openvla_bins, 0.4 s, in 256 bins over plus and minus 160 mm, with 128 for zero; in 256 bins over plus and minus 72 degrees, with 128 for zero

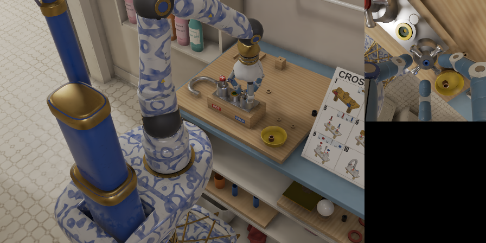R 211 -94 1364, 9 61 78, 90 29 -33, 41, tips 0 -29 147, 25 14 147, -25 14 147. Base. Camera 1799, -10 -71 -70

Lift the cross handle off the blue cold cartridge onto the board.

129 133 133 128 128 128 75 128 128 128 128 128 128 128 128 128 128 128 128
